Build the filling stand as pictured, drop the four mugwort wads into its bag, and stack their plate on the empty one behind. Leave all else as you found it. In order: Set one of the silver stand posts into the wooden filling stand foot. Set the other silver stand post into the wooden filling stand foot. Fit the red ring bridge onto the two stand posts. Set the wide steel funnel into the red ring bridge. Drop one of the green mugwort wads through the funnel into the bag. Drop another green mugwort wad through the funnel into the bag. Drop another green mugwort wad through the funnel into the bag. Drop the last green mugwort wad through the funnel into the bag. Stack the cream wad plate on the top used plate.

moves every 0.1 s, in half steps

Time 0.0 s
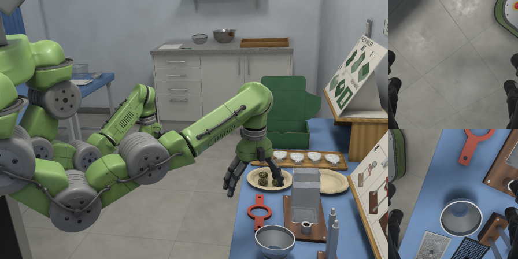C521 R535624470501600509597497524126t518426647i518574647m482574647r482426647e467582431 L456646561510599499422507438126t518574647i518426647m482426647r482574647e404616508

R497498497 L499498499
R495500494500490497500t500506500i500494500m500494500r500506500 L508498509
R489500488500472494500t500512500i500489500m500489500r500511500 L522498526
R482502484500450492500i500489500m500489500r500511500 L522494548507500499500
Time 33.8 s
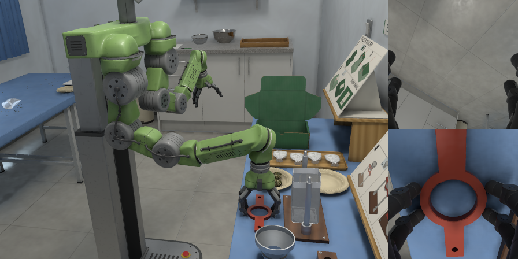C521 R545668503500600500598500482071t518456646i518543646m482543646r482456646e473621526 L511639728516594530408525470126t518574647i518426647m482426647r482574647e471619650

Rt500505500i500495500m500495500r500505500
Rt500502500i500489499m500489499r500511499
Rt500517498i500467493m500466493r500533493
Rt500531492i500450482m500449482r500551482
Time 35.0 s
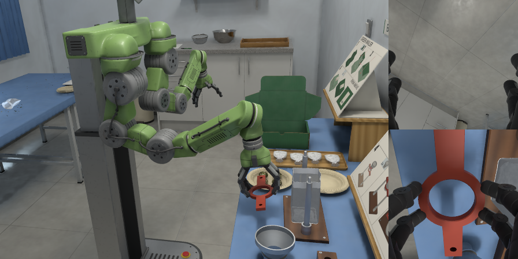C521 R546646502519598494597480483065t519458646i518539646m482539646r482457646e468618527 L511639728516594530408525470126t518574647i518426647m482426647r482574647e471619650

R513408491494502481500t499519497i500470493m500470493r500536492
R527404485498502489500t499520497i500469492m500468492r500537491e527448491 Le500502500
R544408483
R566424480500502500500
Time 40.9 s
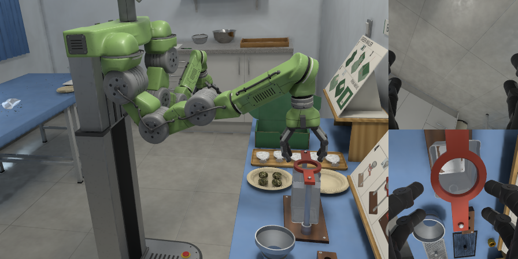C521 R573615489510599494596488474065t518460647i518542647m482542647r482458647e502582515 L511639728516594530408525470126t518574647i518426647m482426647r482574647e471619650

R443512465491514470500t500504500i500488500m500488500r500512500
R436514458494516473500t500506500i500488500m500488500r500512500
R428524446498520483500t500511500i500488500m500488500r500512500e432558495 Le500498500
R424532439500524494500t500512500i500489500m500488500r500512500
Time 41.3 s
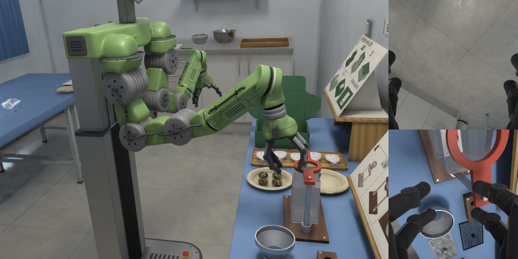C521 R560618479526596488588471462043t518469647i518528647m482528647r482472647e486597515 L511639728516594530408525470126t518574647i518426647m482426647r482574647e471619650

R427542434500526500500t500511500i500495500m500494500r500505500
R430548431500526500500t500505500i500495500m500495500r500505500
R435554430500524500500t500503499i500495499m500494499r500505499
R439554431497524497500t500512496i500481494m500480494r500519494
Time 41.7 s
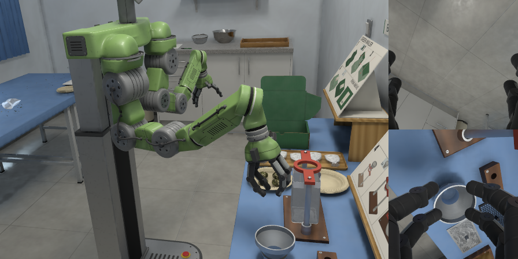C521 R546628465525595484579470447028t518477646i518521646m482521646r482479646e476606513 L511639728516594530408525470126t518574647i518426647m482426647r482574647e471619650

R444554437490524490500t500504499i500495499m500495499r500505499
R450550446485522484500t500499501i500503501m500504501r500496501
R464546465488514487500
R482540484495508491500
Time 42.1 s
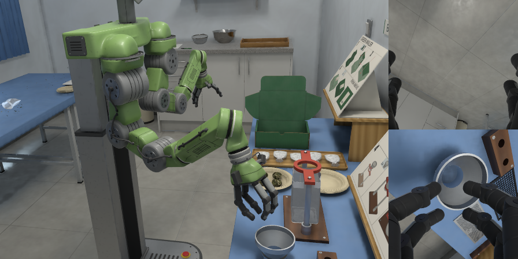C521 R537639455531591473569459440025t518479646i518520646m482520646r482479646e467619514 L511638728516594530408525470126t518574647i518426647m482426647r482574647e471619650

R495524494
R499510499499502499500
R499498499m500501500
hold
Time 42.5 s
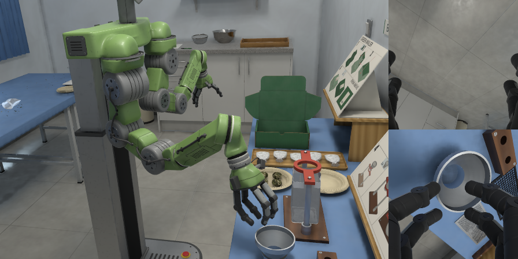C521 R537641454531591472567458439027t518478646i518521646m482522647r482478646e466622515 L511639728516594530408525470126t518574647i518426647m482426647r482574647e471619650

hold
hold
R499516501
R499534501
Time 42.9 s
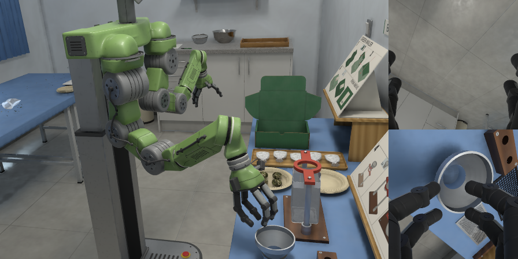C521 R537643455531591472567458439027t518478647i518521646m482522647r482478646e465622515 L511639728516594530408525470126t518574647i518426647m482426647r482574647e471619650

R499548501
R497550500
R496544501
R497534500
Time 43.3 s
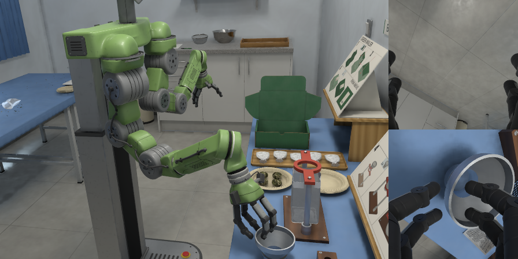C521 R537653455531591472567458439027t518478647i518521646m482522647r482478646e463627517 L511639728516594530408525470126t518574647i518426647m482426647r482574647e471619650

R499520501
hold
hold
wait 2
Rt500503500i500498500m500497500r500502500
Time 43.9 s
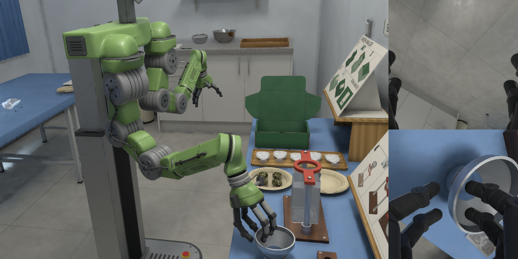C521 R537655455531591472567458439027t518478647i518521646m482522647r482478646e463628518 L511639728516594530408525470126t518574647i518426647m482426647r482574647e471619650

Rt500505500i500496500m500495500r500504500
Rm500495500
Rt500505500i500496500m500495500r500504500
Rt500505500i500496500m500495500r500504500
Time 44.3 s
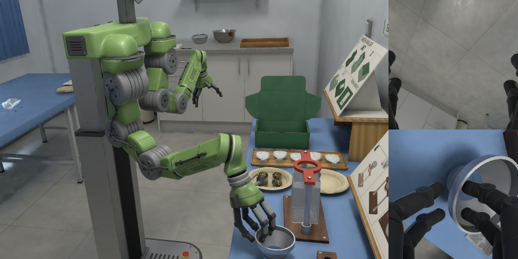C521 R537655455531591472567458439017t518484647i518517646m482516647r482482646e463628518 L511639728516594530408525470126t518574647i518426647m482426647r482574647e471619650

Rt500505500i500496500m500495500r500504500
Rt500505500i500496500m500495500r500504500
Rt500505500i500495500m500495500r500504500
Rt500505500m500495500r500504500
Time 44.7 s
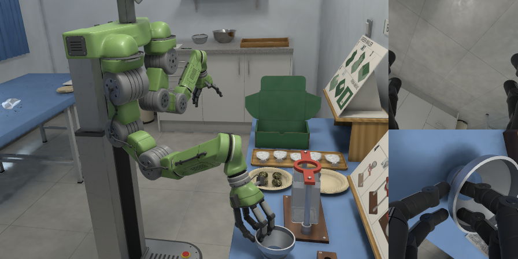C521 R537655455531591472567458439006t518490647i518512646m482511647r482487646e463628518 L511639728516594530408525470126t518574647i518426647m482426647r482574647e471619650

Rt500505500i500495500m500495500r500504500
Rt500505500i500495500m500495500r500505500
Rt500500499i500495500m500495500r500505500
Rt500499499i500500499m500499499r500505500
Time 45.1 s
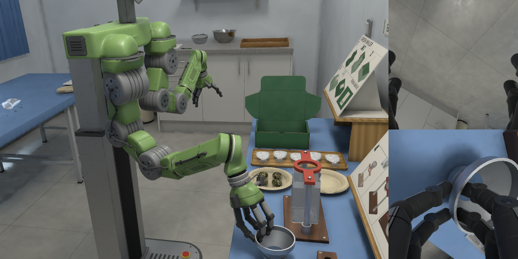C521 R537655455531591472567458439002t518492647i518509647m482507648r482491647e463628518 L511639728516594530408525470126t518574647i518426647m482426647r482574647e471619650

Rt500502499i500498499m500498499r500501500
Rt500517493i500481490m500480489r500518490
Rt500528484i500464477m500463475r500534477
R497496500t500535475i500454463m500454460r500544463
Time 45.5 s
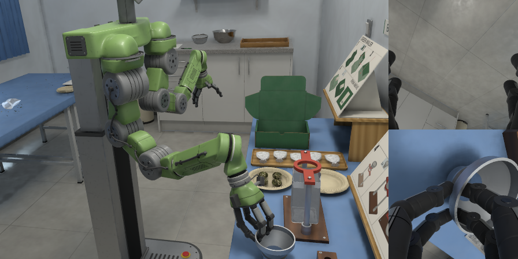C521 R537655455532591472567457439000t519495646i518508646m482506646r482493646e463628518 L511639728516594530408525470126t518574647i518426647m482426647r482574647e471619650

R497478500m500455461r500543464
R497458503t499533476r500542465
R502434511500498500500r500541466
R506416524497494497500e511466498
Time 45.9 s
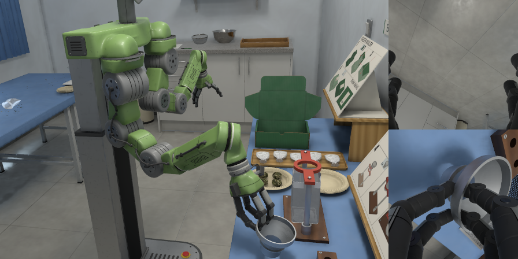C521 R537644456532590472568457440000t519496645i518507646m482505646r482495645e464625517 L511639728516594530408525470126t518574647i518426647m482426647r482574647e471619650

R511410544496492496500e505464509 Le499498499
R513414559496490496500
R516416564496490496500
R519416564497490494500
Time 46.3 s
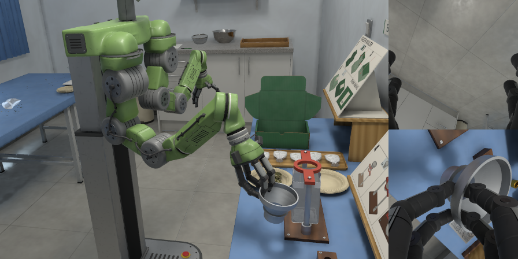C521 R541626469537588471570453446000t519496645i518507646m482505646r482495645e465618519 L511639728516594530408525470126t518574647i518426647m482426647r482574647e471619650

R525418562497488494500
R529420560497488494500
R536420557496490493500
R545422554496490493500
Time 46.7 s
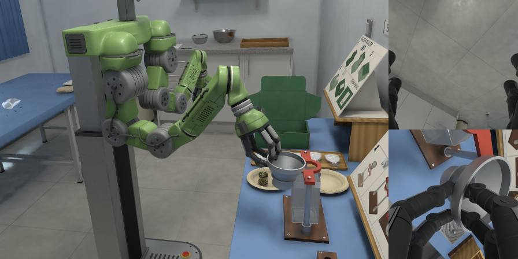C521 R549609481544585472572448453000t519496645i518507646m482505646r482495645e470610522 L511639728516594530408525470126t518574647i518426647m482426647r482574647e471619650

R557436556497488494500
R567452560497490494500
R571472562496490493500t498531478
R567488560496490493500
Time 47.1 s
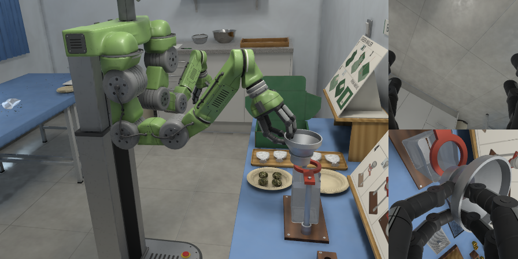C521 R563601494549583473573444460000t519496645i518507646m482505646r482495645e480604524 L511639728516594530408525470126t518574647i518426647m482426647r482574647e471619650

R544510541497492494500
R519526521
R503522506
hold
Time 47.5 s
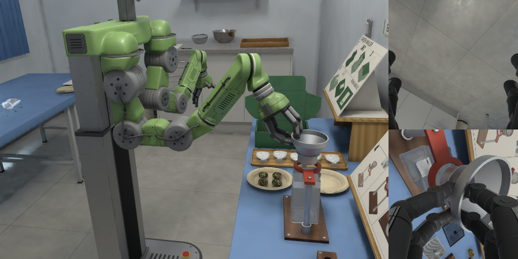C521 R568604499551582474573443463000t519496645i518507646m482505646r482495645e483607527 L511639728516594530408525470126t518574647i518426647m482426647r482574647e471619650

hold
R499500499
hold
R497504500499500499500
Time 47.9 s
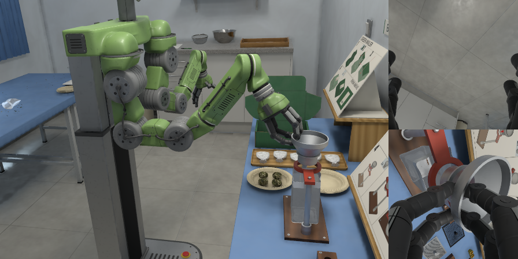C521 R568605499551582474573443463000t519496645i518507646m482505646r482495645e483607527 L511639728516594530408525470126t518574647i518426647m482426647r482574647e471619650

R497506500496500496500
R497508500496500496500
R497508500497500497500
R497514500
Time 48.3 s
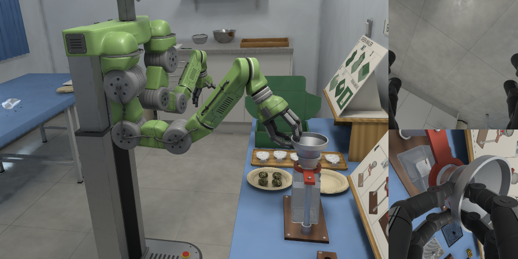C521 R568607499552580472572440464000t519496645i518507646m482505646r482495645e482610527 L511639728516594530408525470126t518574647i518426647m482426647r482574647e471619650

R497520500499500499500
R499524499
R497528500
R497526500
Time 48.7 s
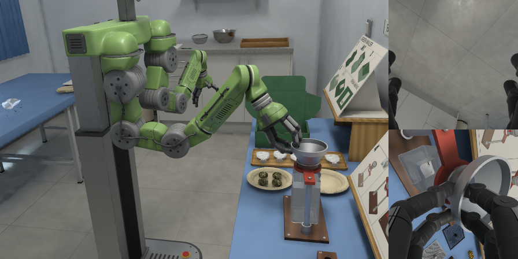C521 R568613499553580471572440464000t519496645i518507646m482505646r482495645e480614528 L511639728516594530408525470126t518574647i518426647m482426647r482574647e471619650

R497524500
R499512499
hold
hold
Rt499525484i501463474m501463473r501533477
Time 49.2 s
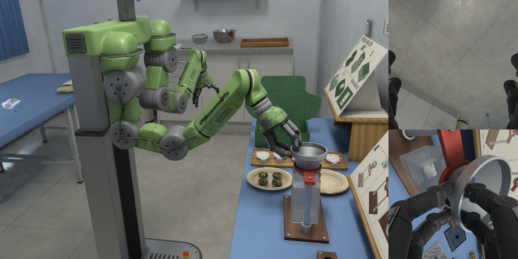C521 R568615499553580471572440464000t519496645i518507646m482505646r482495645e479616528 L511639728516594530408525470126t518574647i518426647m482426647r482574647e471619650

R499496499t500509496i500486494m500486493r500513494
R499494499t500499500i500500501m500500501r500500501
R496490498t500499500i500501500m500501500r500499500
R491476503t500499499i500501499m500501499r500499499
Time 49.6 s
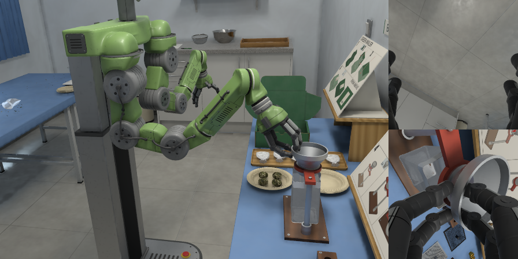C521 R568614499553580471572440464000t519493646i518509647m482508647r482493646e479615528 L511639728516594530408525470126t518574647i518426647m482426647r482574647e471619650

R488460508499498501500t500499499i500502499m500501499r500498499
R486448524494484505500t500494500i500505499m500506499r500495500
R486452541488468511500t499486500i500512499m500513499r500486500
R492484562481448518500t499479500i500519499m500519499r500482501
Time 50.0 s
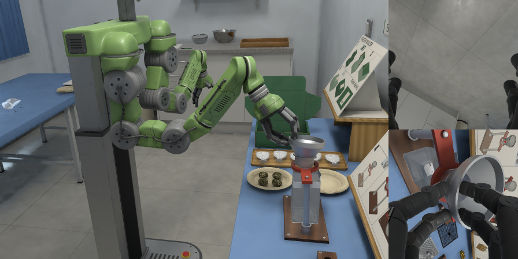C521 R566605504553581474577442476011t519487646i518515646m482513646r482488646e480609529 L511639728516594530408525470126t518574647i518426647m482426647r482574647e471619650

R500522576474432522500i500516500m500515500r500484501
R505548582474424522500t500492501i500508501m500509501r500491501
R507558578474424519500
R509564571474422516500
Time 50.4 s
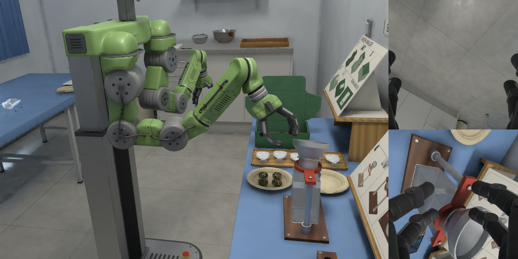C521 R567613521551585485584455530041t518472647i518529646m482527646r482473646e477610534 L511639728516594530408525470126t518574647i518426647m482426647r482574647e471619650

R510566567475422515500t500501500i500499500
R512570563476420512500
R513572561476420509500
R512570563477420505500
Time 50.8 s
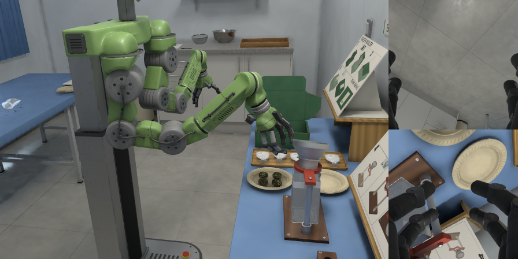C521 R570628535547588497555473579040t518473647i518528647m482528647r482473647e476615536 L511639728516594530408525470126t518574647i518426647m482426647r482574647e471619650

R510568564479420503500
R509568565479420501500
R509566565479420498500
R509566565479420495500
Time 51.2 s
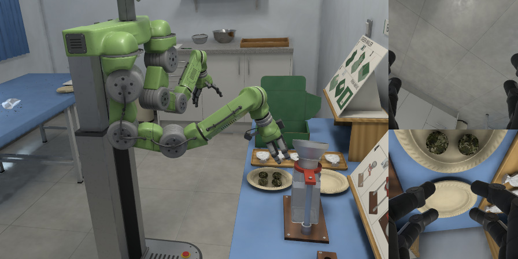C521 R573643550544589510501489599040t518473647i518528646m482528647r482473647e475619538 L511639728516594530408525470126t518574647i518426647m482426647r482574647e471619650

R508560564482424492500
R504552545488442492500
R502540523493466496500
R501524507497484497500
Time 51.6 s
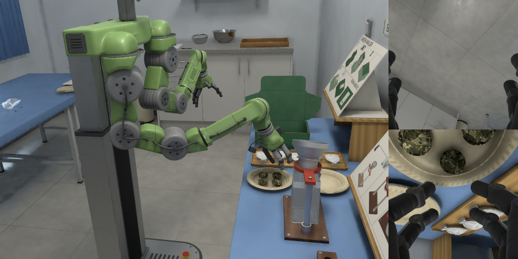C521 R574655560541589519459500591040t518473647i518528646m482528647r482473647e476622540 L511639728516594530408525470126t518574647i518426647m482426647r482574647e471619650

hold
R497498497
hold
hold
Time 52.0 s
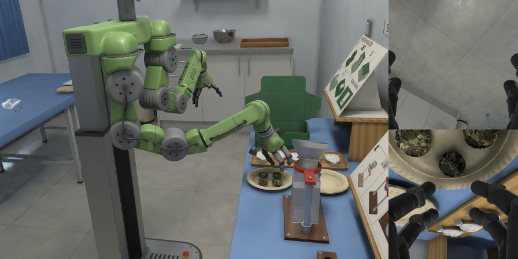C521 R575656561541589520457500590040t518473647i518528646m482528647r482473647e475622540 L511639728516594530408525470126t518574647i518426647m482426647r482574647e471619650

hold
hold
hold
hold
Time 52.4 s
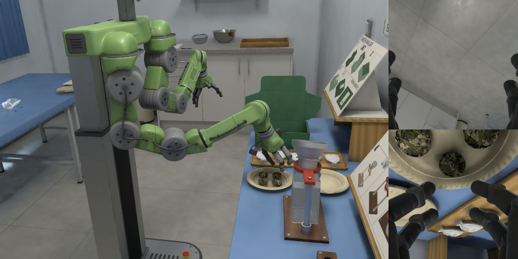C521 R575656561541589520457500590040t518473647i518528646m482528647r482473647e475622540 L511639728516594530408525470126t518574647i518426647m482426647r482574647e471619650

hold
hold
hold
hold
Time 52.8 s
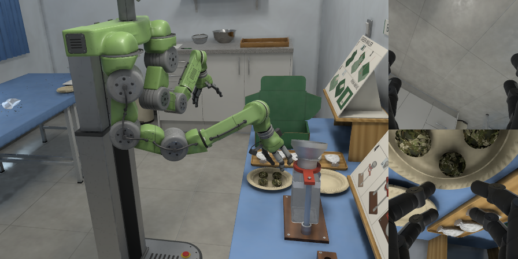C521 R575656561541589520457500590040t518473647i518528646m482528647r482473647e475622540 L511639728516594530408525470126t518574647i518426647m482426647r482574647e471619650

hold
R499510499
R499522499
R497532497
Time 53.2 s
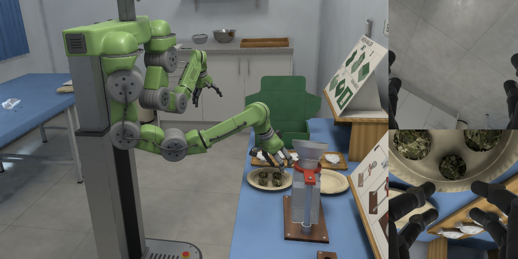C521 R575658561541589520457500590040t518473647i518528646m482528647r482473647e475623540 L511639728516594530408525470126t518574647i518426647m482426647r482574647e471619650

R497534497
R497532497
R499522499
R499512499
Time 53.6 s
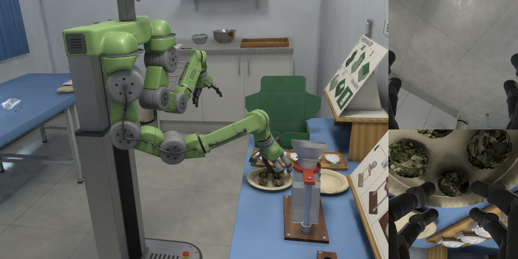C521 R575665560541589520457500590040t518473647i518528646m482528647r482473647e474625539 L511639728516594530408525470126t518574647i518426647m482426647r482574647e471619650

hold
hold
hold
hold
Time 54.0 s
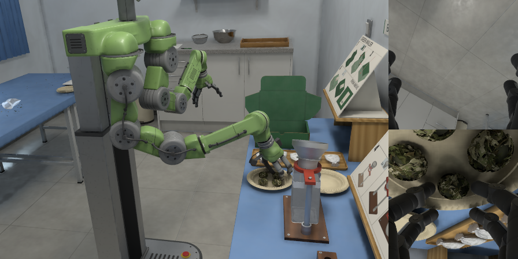C521 R575665560541589520457500590040t518473647i518528646m482528647r482473647e474625539 L511639728516594530408525470126t518574647i518426647m482426647r482574647e471619650

hold
R497496497
hold
R499498499
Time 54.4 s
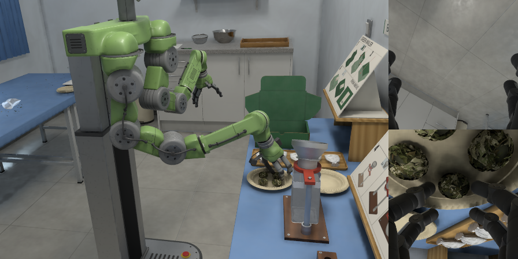C521 R575665560541589520457500590040t518473647i518528646m482528647r482473647e474625539 L511639728516594530408525470126t518574647i518426647m482426647r482574647e471619650

hold
hold
hold
hold
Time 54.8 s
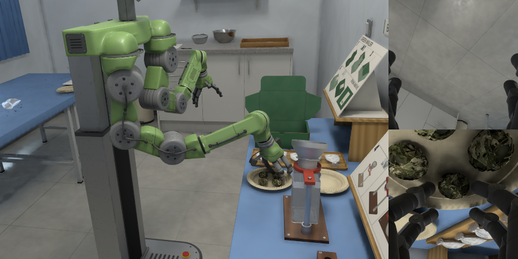C521 R575665560541589520457500590040t518473647i518528646m482528647r482473647e474625539 L511639728516594530408525470126t518574647i518426647m482426647r482574647e471619650

hold
R501498501
R503498503
hold
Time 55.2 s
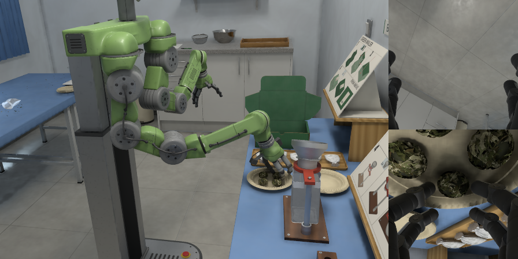C521 R575665561541589520457500590040t518473647i518528646m482528647r482473647e475625540 L511639728516594530408525470126t518574647i518426647m482426647r482574647e471619650

R500498500
hold
hold
R499502499t500503500i500497500m500497500r500503500
Rt500509500i500492500m500491500r500508500
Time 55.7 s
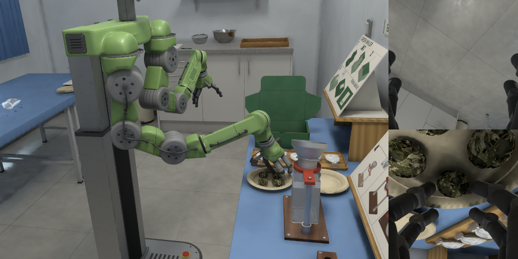C521 R575665561541589520457500590037t518474647i518527646m482527647r482474647e475625540 L511639728516594530408525470126t518574647i518426647m482426647r482574647e471619650

R499502499t500512500i500488500m500488500r500512500
Rt500505500i500494500m500495500r500505500
Rt500503498i500494498m500496498r500504498
R499496499t500506496i500488495m500493496r500506496
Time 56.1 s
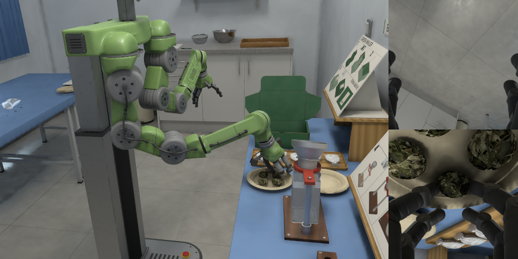C521 R575665561541589520457500590029t518478647i518523647m482518646r482482646e475625540 L511639728516594530408525470126t518574647i518426647m482426647r482574647e471619650

R497476497t500509495i500485494m500490495r500510495
R499450493500502500500r500508497
R500428473499512501500t500512497i500486496m500493498r500507498
R502416452500522503500m500497500
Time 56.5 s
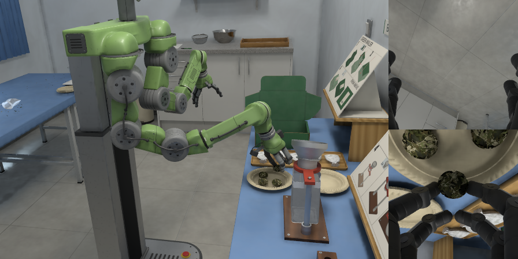C521 R576654557542589517462500593025t518480646i518521646m482508642r482492642e476623539 L511639728516594530408525470126t518574647i518426647m482426647r482574647e471619650

R504412436498526504500t500510498i500486496r500502500
R505414429498528504500i500485495
R506414427498530504500
R506414427498530504500
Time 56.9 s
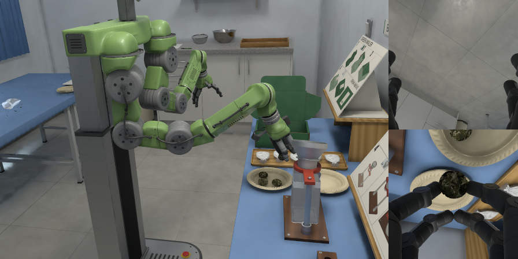C521 R577636542542591508482500598024t518481646i518521646m482508642r482492642e481615537 L511639728516594530408525470126t518574647i518426647m482426647r482574647e471619650

R504412431500528506500
R504410434500528506500
R505408435498530504500
R504410436498530504500
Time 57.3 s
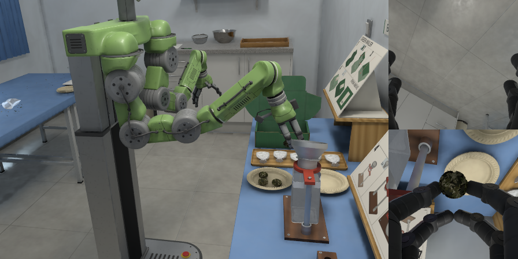C521 R578617528539592499504500600024t518481646i518521646m482508642r482492642e488603533 L511639728516594530408525470126t518574647i518426647m482426647r482574647e471619650

R504414431498528504500
R506420424500528503500
R506436412501530504500e525436468 Le500502500
R508456403501530504500
